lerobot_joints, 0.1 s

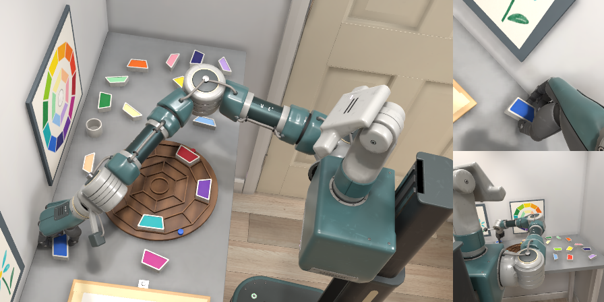R joints 98 9 -103 78 66 -56 60, 642 135 24, 4 2 -100, 94 35 5, 17, tips 15 25 124, 16 69 125, 6 44 65, -10 41 58, -21 39 53. Torso joints 573. Base. Camera 286 638 1181, 2 -60 -80, -98 -19 11
{"j1.pos": 98.0, "j2.pos": 9.5, "j3.pos": -103.1, "j4.pos": 78.3, "j5.pos": 66.1, "j6.pos": -55.7, "j7.pos": 60.1, "grip.pos": 17, "thumb_x.pos": 14.9, "thumb_y.pos": 24.7, "thumb_z.pos": 123.9, "index_x.pos": 15.7, "index_y.pos": 69.1, "index_z.pos": 124.9, "middle_x.pos": 6.3, "middle_y.pos": 43.6, "middle_z.pos": 65.1, "ring_x.pos": -9.5, "ring_y.pos": 40.9, "ring_z.pos": 57.6, "little_x.pos": -21.0, "little_y.pos": 39.3, "little_z.pos": 52.6, "t1.pos": 572.9, "forward.pos": 0.0, "left.pos": 0.0, "turn_left.pos": 0.0}

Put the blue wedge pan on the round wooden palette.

{"j1.pos": 102.0, "j2.pos": 10.8, "j3.pos": -103.6, "j4.pos": 84.0, "j5.pos": 66.0, "j6.pos": -60.8, "j7.pos": 68.6, "grip.pos": 2, "thumb_x.pos": 16.2, "thumb_y.pos": 40.8, "thumb_z.pos": 119.8, "index_x.pos": 17.5, "index_y.pos": 53.5, "index_z.pos": 120.9, "middle_x.pos": 6.3, "middle_y.pos": 44.1, "middle_z.pos": 63.4, "ring_x.pos": -10.5, "ring_y.pos": 41.8, "ring_z.pos": 56.8, "little_x.pos": -20.8, "little_y.pos": 39.8, "little_z.pos": 52.0, "t1.pos": 572.1, "forward.pos": 0.0, "left.pos": -0.2, "turn_left.pos": 0.0}
